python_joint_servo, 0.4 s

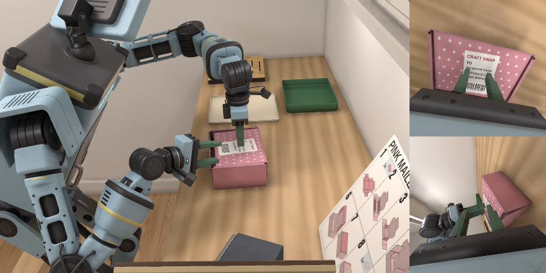R joints 40 30 -18 142 -148 56 -80, 482 -116 137, 76 60 -24, -19 -15 -97, 40. L joints 131 12 -100 80 100 -85 72, 548 20 99, 0 1 -100, 8 -100 -1, 36. Torso joints 351. Base. Camera 576 -1161 764, -10 87 -48, 99 7 -8
right.servo_j([0.698, 0.529, -0.319, 2.472, -2.583, 0.980, -1.404])
right.gripper.move(0.040)
left.servo_j([2.278, 0.202, -1.737, 1.399, 1.749, -1.475, 1.253])
left.gripper.move(0.036)
torso.move(0.351)
base.move(0.000, 0.000, 0.000)

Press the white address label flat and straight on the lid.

right.servo_j([0.698, 0.526, -0.320, 2.472, -2.586, 0.983, -1.402])
left.servo_j([2.254, 0.211, -1.746, 1.438, 1.726, -1.453, 1.283])
